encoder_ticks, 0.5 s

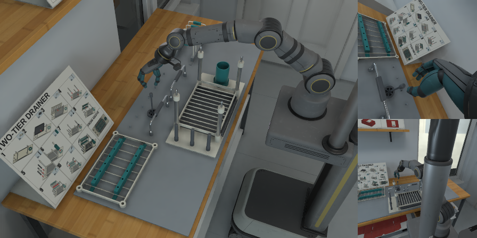R joints -15 45 -4 62 20 39 -28, 648 179 177, 0 0 -100, 87 50 0, 27, tips 13 19 105, 20 59 105, 5 59 105. Torso joints 576. Base. Camera 158 1127 1141, 25 -63 -74, -93 -36 0
1878,2555,2006,2750,2274,2496,1727,27,13,19,105,20,59,105,5,59,105,576,0,0,2048

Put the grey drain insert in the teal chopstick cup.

1887,2574,2022,2770,2284,2461,1707,26,13,20,105,20,59,105,5,59,105,576,0,0,2048
